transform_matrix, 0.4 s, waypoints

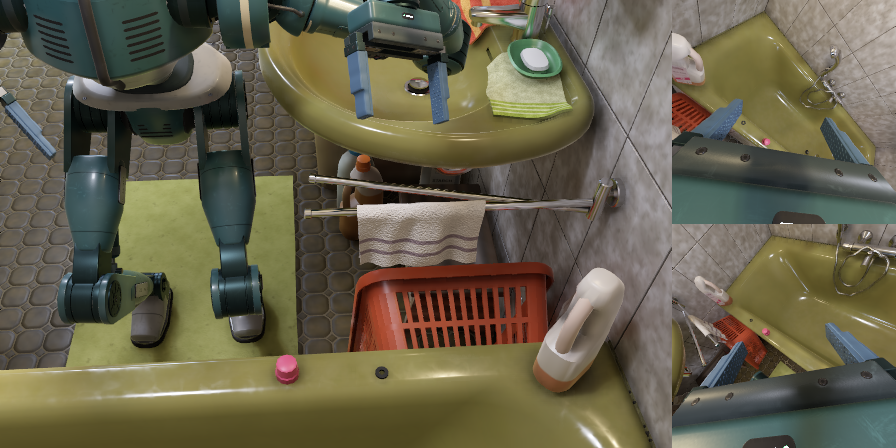R 424 -59 939, 46 60 -65, 72 -68 -13, 110. L 377 410 982, 76 5 -64, 38 -84 38, 110. Camera 1007 282 1444, -69 5 -72, 7 100 1
right matrix: 0.522 0.717 0.461 0.424 0.407 -0.685 0.605 -0.059 0.750 -0.128 -0.649 0.939; gripper: 0.110
left matrix: 0.522 0.380 0.764 0.377 0.536 -0.843 0.053 0.410 0.664 0.381 -0.644 0.982; gripper: 0.110

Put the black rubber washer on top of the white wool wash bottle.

right matrix: 0.522 0.718 0.461 0.424 0.407 -0.685 0.605 -0.059 0.750 -0.128 -0.649 0.939
left matrix: 0.677 0.362 0.641 0.468 0.538 -0.838 -0.095 0.342 0.503 0.409 -0.761 0.873
